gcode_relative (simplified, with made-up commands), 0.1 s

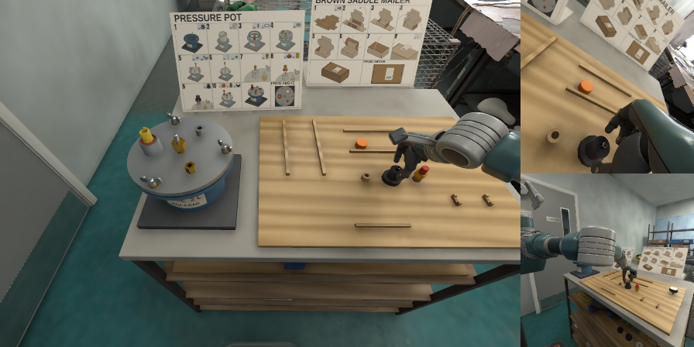R 524 -359 63, 0 0 -100, 98 -21 0, 27, tips 15 18 124, 15 76 126, 6 43 74, -10 40 66, -22 39 60. Base. Head 0 52. Camera 128 -5 540, 62 0 -79, 0 -100 0

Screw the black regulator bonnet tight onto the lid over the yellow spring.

G91 G1 X-0.4 Y0.1 Z-3.3 A0.0 B0.0 C0.0 S27.6
